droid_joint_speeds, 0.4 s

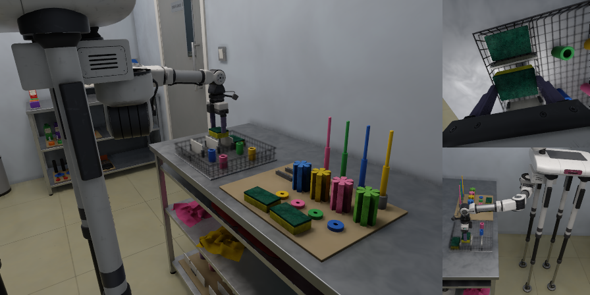R joints -77 100 100 76 78 83 3, 712 385 103, 0 0 -100, -1 -100 0, 80. Torso joints 628. Base. Camera 66 -739 471, 47 81 -33, 85 -52 -5

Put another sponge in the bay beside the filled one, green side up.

[0.00, -0.03, 0.02, 0.01, 0.02, -0.03, -0.01, 0.28, 0.000, 0.000, 0.000, 0.000]
